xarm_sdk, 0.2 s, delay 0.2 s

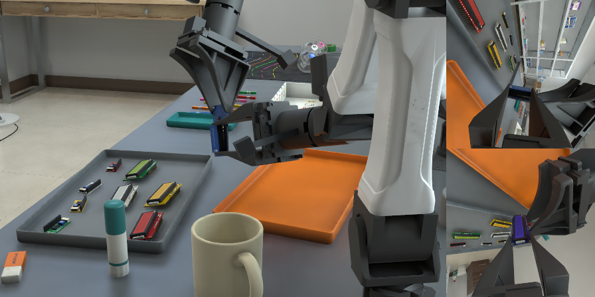R 380 54 147, -1 57 -82, -83 46 33, 35. L 361 98 112, 93 -21 -29, 24 -25 94, 41. Camera -25 872 401, 42 -85 -33, -90 -44 -1
right.set_servo_cartesian([379.9, 53.8, 146.7, 158.2, 28.2, -129.6])
right.set_gripper_position(397)
left.set_servo_cartesian([361.1, 98.3, 112.1, 107.2, -10.9, 74.2])
left.set_gripper_position(462)

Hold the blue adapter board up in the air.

right.set_servo_cartesian([377.6, 52.3, 146.2, 158.0, 27.6, -129.6])
right.set_gripper_position(283)
left.set_servo_cartesian([361.3, 99.7, 113.4, 106.3, -15.5, 73.2])
left.set_gripper_position(349)
